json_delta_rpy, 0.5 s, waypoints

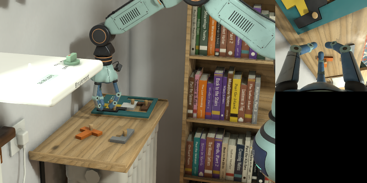R 562 -149 906, -1 -1 -100, -46 89 -1, 26, tips 0 -21 146, 18 10 146, -18 10 146. Camera 446 1364 1443, 0 -95 -31, -100 0 1

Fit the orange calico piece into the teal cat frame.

{"arm": {"position": {"x": 36.9, "y": 92.2, "z": -4.6}, "rotation": {"roll": 1.1, "pitch": -0.4, "yaw": -1.8}, "thumb": {"thumb_x": 0.0, "thumb_y": -0.1, "thumb_z": 0.0}, "index": {"index_x": 0.1, "index_y": 0.1, "index_z": 0.0}, "middle": {"middle_x": -0.1, "middle_y": 0.2, "middle_z": 0.0}}}
